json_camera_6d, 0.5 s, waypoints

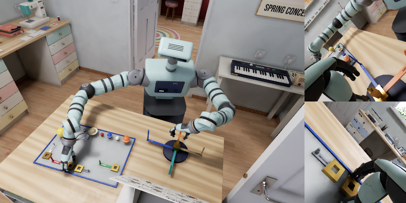R -403 310 914, -7 74 67, -25 64 -73, 43, tips 13 11 105, 20 67 105, 5 68 105. L 136 175 933, -7 72 69, 94 29 -20, 43, tips 13 -11 104, 21 -67 105, 6 -67 105. Base. Camera 888, 7 -74 -67
{"right": {"position": [-0.403, 0.310, 0.914], "rotation": [0.966, 0.216, -0.144, -0.251, 0.636, -0.730], "gripper": 0.043, "thumb": [0.013, 0.011, 0.105], "index": [0.020, 0.067, 0.105], "middle": [0.005, 0.068, 0.105]}, "left": {"position": [0.136, 0.175, 0.933], "rotation": [0.341, -0.630, 0.698, 0.937, 0.285, -0.200], "gripper": 0.043, "thumb": [0.013, -0.011, 0.104], "index": [0.021, -0.067, 0.105], "middle": [0.006, -0.067, 0.105]}, "base": [0.000, 0.000, 0.000]}

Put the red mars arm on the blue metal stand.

{"right": {"position": [-0.404, 0.311, 0.917], "rotation": [0.966, 0.216, -0.145, -0.251, 0.636, -0.729], "gripper": 0.044, "thumb": [0.013, 0.011, 0.105], "index": [0.020, 0.067, 0.105], "middle": [0.005, 0.068, 0.105]}, "left": {"position": [0.136, 0.175, 0.933], "rotation": [0.340, -0.630, 0.698, 0.937, 0.285, -0.200], "gripper": 0.044, "thumb": [0.013, -0.011, 0.104], "index": [0.021, -0.067, 0.105], "middle": [0.006, -0.067, 0.105]}, "base": [0.000, 0.000, 0.000]}
